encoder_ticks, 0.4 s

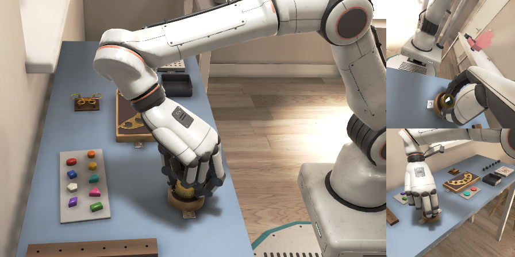R joints -11 27 79 -28 134 166, 517 152 49, -1 0 -100, -91 40 1, 40, tips 21 34 178, 34 96 178, 9 96 179, -14 57 94, -30 55 84. Torso joints 292. Base. Camera 596 865 684, -9 -81 -57, -100 6 8
1919,2351,2944,1725,3569,3935,40,21,34,178,34,96,178,9,96,179,-14,57,94,-30,55,84,292,0,0,2048

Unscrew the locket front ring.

1885,2372,2913,1593,3655,3751,23,25,75,163,31,79,172,8,78,170,-14,57,88,-29,57,79,292,0,0,2048
